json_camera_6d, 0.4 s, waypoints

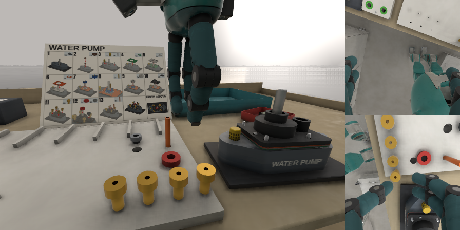R 22 -10 191, 2 95 31, -17 -30 94, 27, tips 0 -22 145, 12 22 146, -12 22 146. L -355 -193 -83, 0 95 31, 88 -15 46, 126, tips 0 75 145, 12 -74 147, -12 -74 147. Base. Head -29 18. Camera 189, 0 -95 -31
{"right": {"position": [0.022, -0.010, 0.191], "rotation": [-0.986, 0.072, -0.152, -0.167, -0.304, 0.938], "gripper": 0.027, "thumb": [0.000, -0.022, 0.145], "index": [0.012, 0.022, 0.146], "middle": [-0.012, 0.022, 0.146]}, "left": {"position": [-0.355, -0.193, -0.083], "rotation": [-0.480, -0.275, 0.833, 0.877, -0.150, 0.456], "gripper": 0.126, "thumb": [0.000, 0.075, 0.145], "index": [0.012, -0.074, 0.147], "middle": [-0.012, -0.074, 0.147]}, "base": [0.000, 0.000, 0.000], "head": [-0.499, 0.319]}

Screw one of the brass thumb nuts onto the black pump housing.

{"right": {"position": [-0.071, 0.050, 0.165], "rotation": [-0.979, 0.066, -0.195, -0.205, -0.302, 0.931], "gripper": 0.030, "thumb": [0.000, -0.025, 0.146], "index": [0.012, 0.023, 0.147], "middle": [-0.012, 0.023, 0.147]}, "left": {"position": [-0.355, -0.193, -0.083], "rotation": [-0.480, -0.275, 0.833, 0.877, -0.151, 0.456], "gripper": 0.126, "thumb": [0.000, 0.075, 0.145], "index": [0.012, -0.074, 0.147], "middle": [-0.012, -0.074, 0.147]}, "base": [0.000, 0.000, 0.000], "head": [-0.496, 0.317]}
